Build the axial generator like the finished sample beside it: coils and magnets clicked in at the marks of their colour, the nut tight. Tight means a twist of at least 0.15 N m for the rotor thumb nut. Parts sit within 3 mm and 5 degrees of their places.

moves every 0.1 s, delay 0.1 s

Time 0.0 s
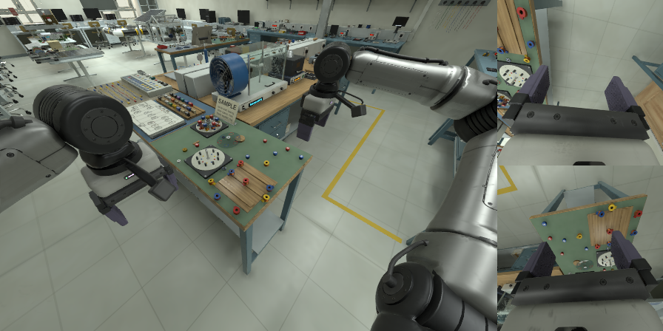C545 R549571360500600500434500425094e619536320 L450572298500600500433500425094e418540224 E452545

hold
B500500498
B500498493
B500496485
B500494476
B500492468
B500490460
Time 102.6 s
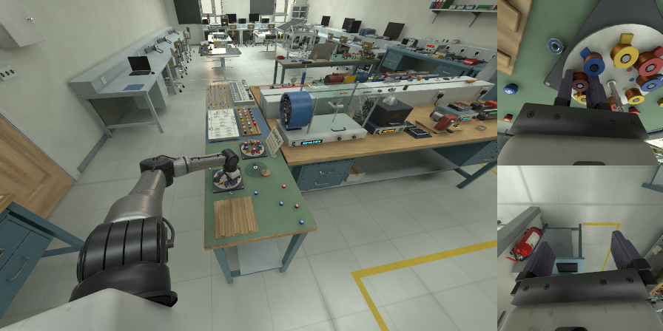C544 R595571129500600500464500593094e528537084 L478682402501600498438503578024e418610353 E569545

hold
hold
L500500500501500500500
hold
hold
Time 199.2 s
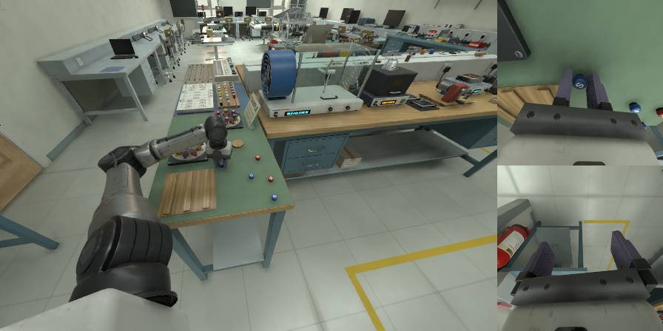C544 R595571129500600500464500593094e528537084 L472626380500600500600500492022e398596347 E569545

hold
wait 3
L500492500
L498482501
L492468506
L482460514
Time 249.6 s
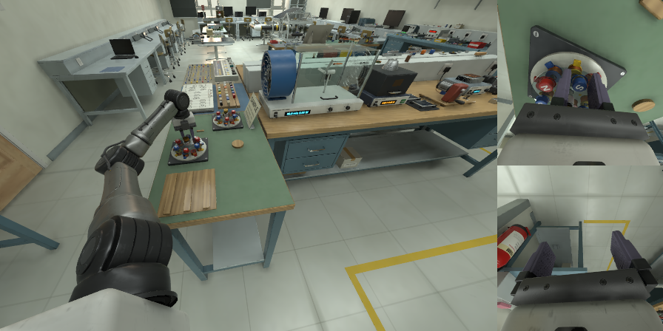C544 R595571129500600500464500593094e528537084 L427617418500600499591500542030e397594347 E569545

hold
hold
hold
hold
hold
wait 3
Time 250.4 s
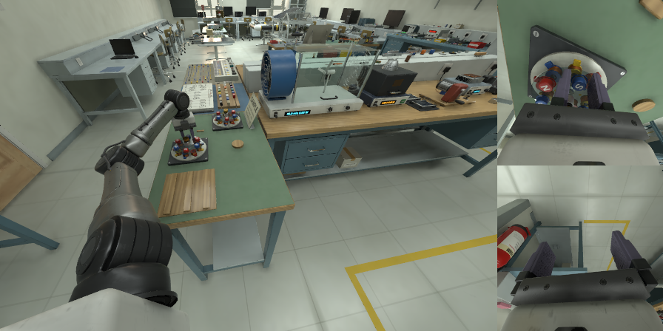C544 R595571129500600500464500593094e528537084 L427617418500600499591500542030e397594347 E569545

hold
hold
hold
hold
hold
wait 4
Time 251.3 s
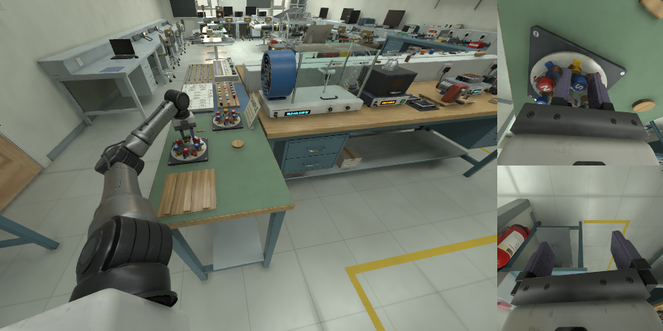C544 R595571129500600500464500593094e528537084 L427617418500600499591500542030e397594347 E569545

hold
hold
hold
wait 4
L500499500
L500496500
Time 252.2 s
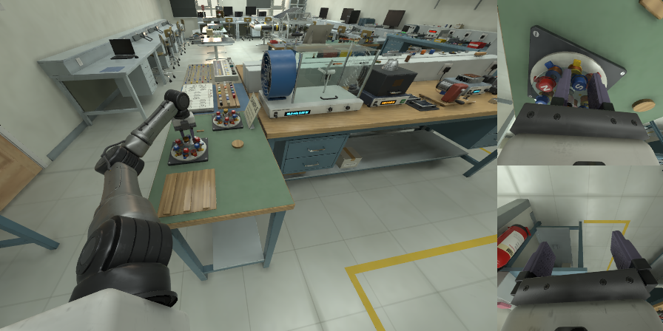C544 R595571129500600500464500593094e528537084 L427617418500600499591500542030e397594347 E569545

L500492500
L500490500
L500490500
L500494500
hold
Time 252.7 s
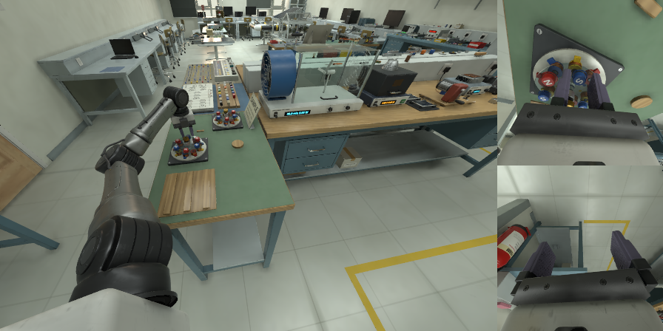C544 R595571129500600500464500593094e528537084 L427613418500600499591500542030e397593347 E569545

hold
L500496500501501500470
L500494500
L500497500
L501502500
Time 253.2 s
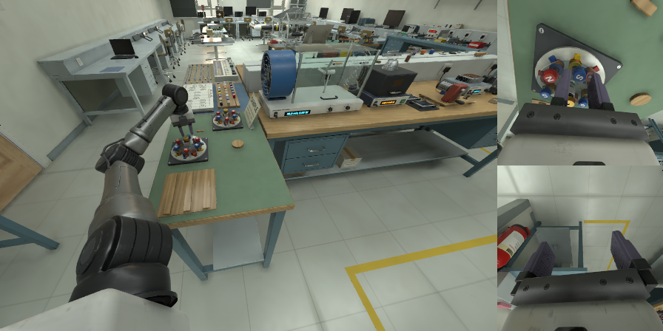C544 R595571129500600500464500593094e528537084 L427611418500600500591500542030e397593347 E569545

hold
hold
hold
hold
hold
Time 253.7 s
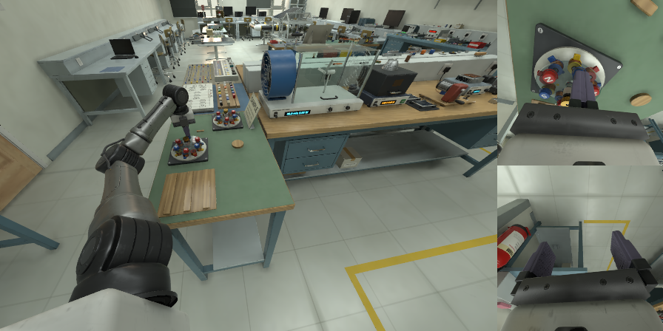C544 R595571129500600500464500593094e528537084 L428612418500600500591500542000e398593347 E569545

L499504499
L498508499
L498511500
L500511500
L501511500
L500514500
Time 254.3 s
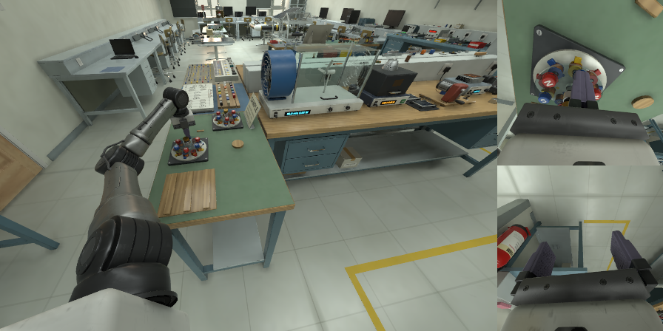C544 R595571129500600500464500593094e528537084 L427615418500600500591500541000e397594347 E569545

L500516500
L500517500
hold
hold
L499512500502499500540
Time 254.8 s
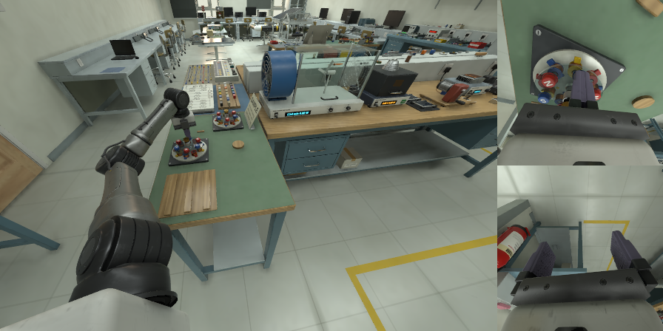C544 R595572129500600500464500593094e528537084 L428615418500600499591500541000e398594346 E569545

L499506500
L500496500
L502484500
L515472498e506488508
L532467496e511484512
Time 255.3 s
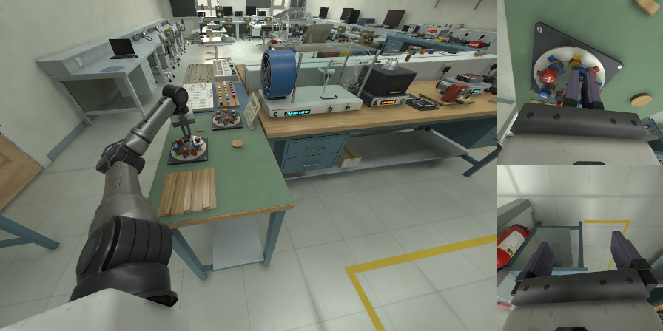C545 R595571129500600500464500593094e528537085 L428611418500600500591500542014e398594348 E569545

L550473491e515484514
L560481486
L564486482
L565485481
L564485481
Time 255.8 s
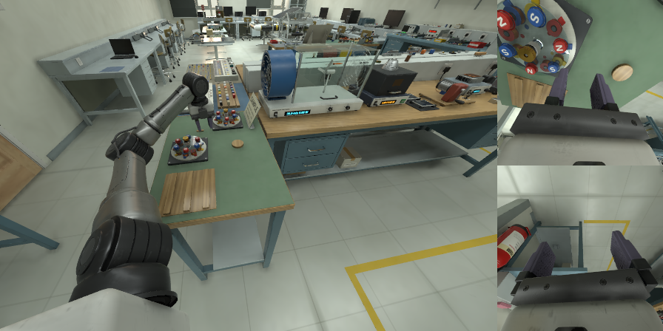C545 R595571129500600500464500593094e528537085 L455599412500600501591500542040e405587354 E569545

L562485482
L555488484499500500500
L545490487
L531493491
L520495494
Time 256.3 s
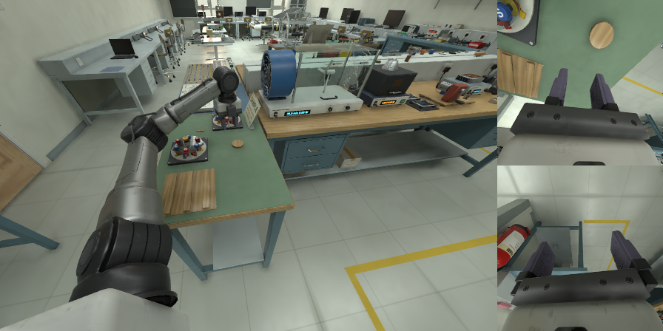C544 R595571129500600500464500593094e528537084 L482593404499600500591501542040e418577361 E569545

L510498497
hold
L500500500
hold
hold
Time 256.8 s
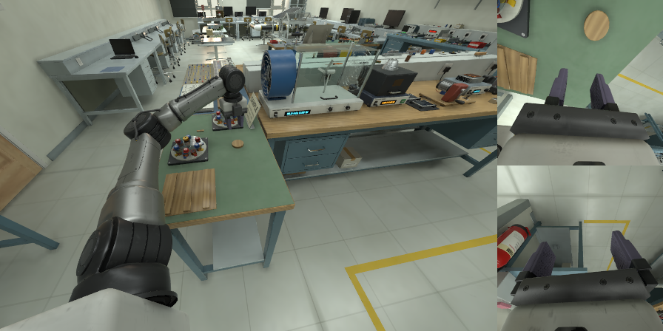C544 R595571129500600500464500593094e528537084 L486592403500600500591500542040e421574363 E569545

hold
hold
hold
hold
hold
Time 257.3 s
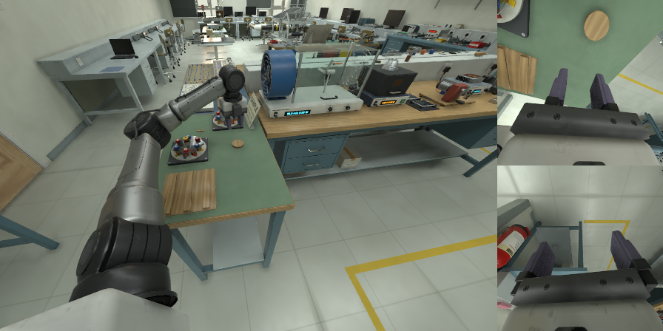C544 R595571129500600500464500593094e528537084 L486592403500600500591500542040e421574363 E569545

done
